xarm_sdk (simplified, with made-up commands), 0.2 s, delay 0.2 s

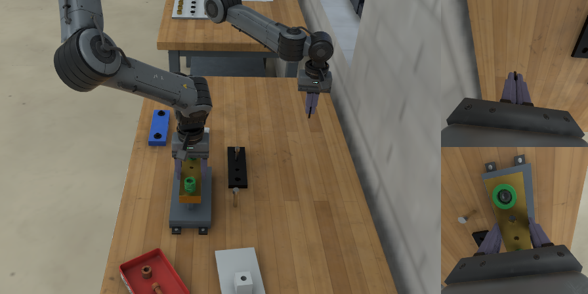R 277 -153 99, 0 0 -100, -73 -68 0, 56. L 359 281 142, 0 0 -100, -80 -60 0, 5. Base. Camera 991 -834 963, -53 59 -62, 73 68 2
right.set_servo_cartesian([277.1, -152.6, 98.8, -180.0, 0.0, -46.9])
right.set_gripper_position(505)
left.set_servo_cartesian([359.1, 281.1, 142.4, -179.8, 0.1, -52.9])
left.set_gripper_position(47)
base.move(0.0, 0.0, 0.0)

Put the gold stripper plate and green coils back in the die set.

right.set_servo_cartesian([277.7, -153.4, 61.0, -179.9, 0.0, -47.0])
right.set_gripper_position(415)
left.set_servo_cartesian([359.8, 280.7, 142.5, -179.8, 0.1, -52.9])
left.set_gripper_position(0)
